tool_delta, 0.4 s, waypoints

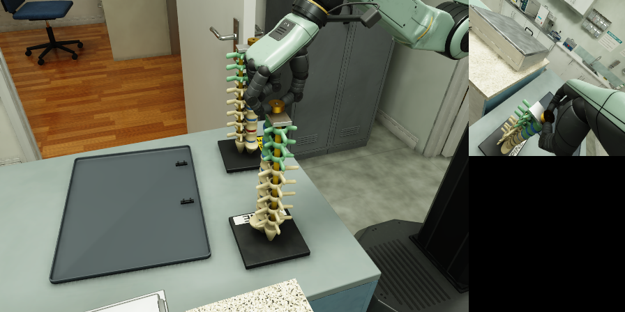R 75 349 599, 0 100 -1, -89 0 -46, 10, tips 19 36 128, 24 76 130, 8 54 76, -13 51 67. Base. Camera 686, 0 60 80, 100 0 0

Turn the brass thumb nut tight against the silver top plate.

R499500502500499505490t509520491i503482492m500499501r500499501 B500500500
